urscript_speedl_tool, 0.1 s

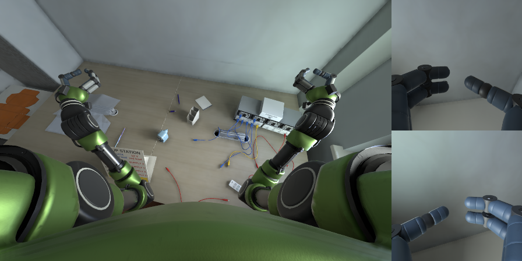R 440 341 439, -9 -14 99, -99 12 -7, 21, tips 0 -19 130, 12 19 131, -12 19 131. L -430 343 439, 9 -13 99, -99 -11 8, 20, tips 0 19 129, 12 -18 130, -12 -18 130. Base. Head 0 62. Camera 1744, 0 89 46, 100 0 0

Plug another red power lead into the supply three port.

speedl(in_tool([0.006, -0.017, -0.014, 0.00, 0.00, 0.00]), a=5) # right
rq_move(212) # right
set_thumb([0.000, 0.000, 0.000]) # right
set_index([0.000, 0.000, 0.000]) # right
set_middle([0.000, 0.000, 0.000]) # right
speedl(in_tool([-0.009, -0.015, -0.010, 0.00, 0.00, 0.00]), a=5) # left
rq_move(215) # left
set_thumb([0.000, 0.000, 0.000]) # left
set_index([0.000, 0.000, 0.000]) # left
set_middle([0.000, 0.000, 0.000]) # left
set_base([0.046, -0.211, -0.42])
set_head([0.00, 0.00])
